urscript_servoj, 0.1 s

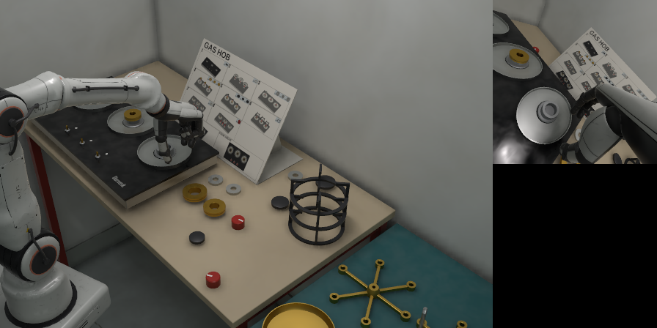R joints 6 -4 119 -10 33 -14, 592 -46 113, -2 -7 -100, 100 -3 -1, 71, tips 22 20 177, 33 112 178, 9 112 178, -14 57 93, -30 56 84. Torso joints 367. Base. Camera -591 -940 1187, 69 39 -61, 49 -87 0
servoj([0.1119, -0.0705, 2.0712, -0.1700, 0.5842, -0.2386])
rq_move(122)
set_thumb([0.022, 0.020, 0.177])
set_index([0.033, 0.112, 0.178])
set_middle([0.009, 0.112, 0.178])
set_ring([-0.014, 0.057, 0.093])
set_little([-0.030, 0.056, 0.084])
set_torso([0.367])
set_base([0.000, 0.000, 0.0000])

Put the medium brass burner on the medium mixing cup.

servoj([0.2398, -0.0994, 2.1120, -0.0768, 0.5854, -0.3601])
rq_move(124)
set_thumb([0.022, 0.021, 0.177])
set_middle([0.008, 0.112, 0.178])
set_ring([-0.015, 0.057, 0.094])
set_little([-0.029, 0.056, 0.085])
